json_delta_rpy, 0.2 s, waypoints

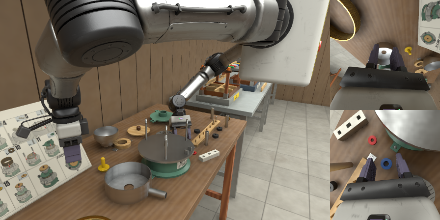R 347 -22 42, -45 45 -77, 71 71 0, 51. L 423 484 189, 0 0 -100, 85 -52 0, 30. Base. Camera -71 789 505, 50 -79 -34, -84 -54 1

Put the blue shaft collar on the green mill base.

{"right": {"position": {"x": -1.0, "y": -0.1, "z": -16.4}, "rotation": {"roll": 0.0, "pitch": -0.1, "yaw": 0.0}, "grip": 0.12}, "left": {"position": {"x": 0.2, "y": 0.0, "z": 0.1}}}
